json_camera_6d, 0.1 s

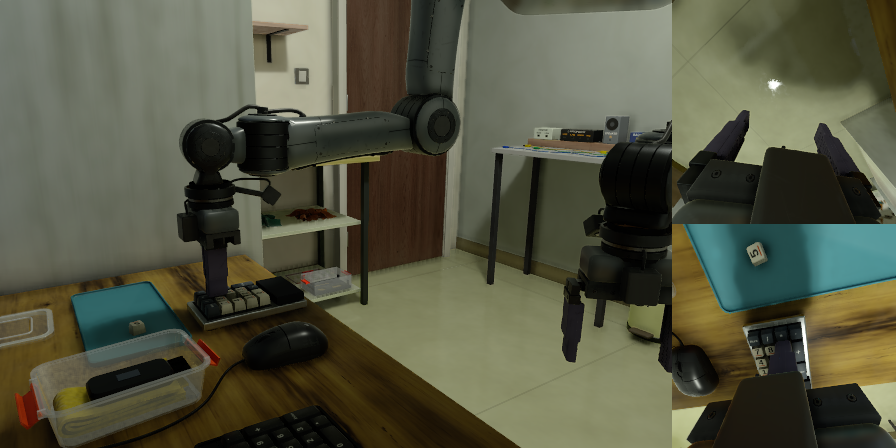R -177 93 733, 1 97 24, -52 -20 83, 0. L 331 151 580, 1 97 24, -97 -5 23, 94. Base. Camera 308, -1 -97 -24
{"right": {"position": [-0.177, 0.093, 0.733], "rotation": [-0.853, 0.131, -0.506, -0.522, -0.201, 0.829], "gripper": 0.000}, "left": {"position": [0.331, 0.151, 0.580], "rotation": [-0.233, 0.236, -0.943, -0.972, -0.049, 0.228], "gripper": 0.094}, "base": [0.000, 0.000, 0.000]}

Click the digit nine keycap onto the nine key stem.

{"right": {"position": [-0.198, 0.087, 0.715], "rotation": [-0.819, 0.143, -0.555, -0.573, -0.193, 0.796], "gripper": 0.024}, "left": {"position": [0.332, 0.151, 0.580], "rotation": [-0.233, 0.236, -0.943, -0.972, -0.049, 0.228], "gripper": 0.094}, "base": [0.000, 0.000, 0.000]}
